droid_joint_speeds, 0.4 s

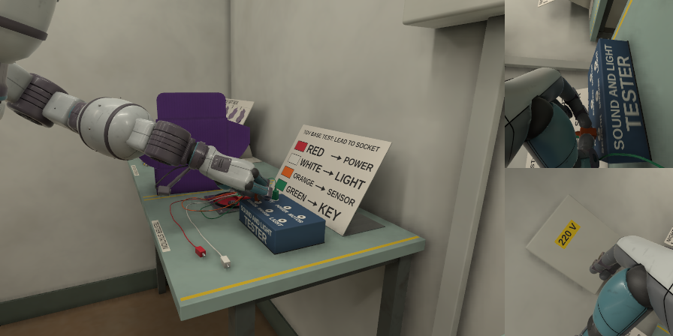R joints 41 -14 -10 129 -7 -77 83, 691 -4 612, 68 72 -9, 73 -69 0, 119, tips 21 -13 152, 30 130 154, 6 130 155. L joints 49 41 -64 93 -8 -36 14, 802 186 72, 70 37 -62, -57 80 -17, 1, tips 23 -42 133, 28 -70 135, 9 -56 78. Torso joints 560. Camera 569 -519 335, 28 93 -25, 96 -29 1

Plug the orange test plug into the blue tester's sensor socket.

[0.00, 0.00, 0.00, 0.00, 0.00, 0.00, 0.00, 0.00, 0.000, 0.000, 0.000, 0.000, 0.000, 0.000, 0.000, 0.000, 0.000, -0.02, -0.02, 0.01, -0.03, -0.03, 0.02, 0.01, 1.00, 0.001, -0.008, -0.005, 0.002, 0.007, -0.005, 0.000, 0.000, 0.000, 0.000]
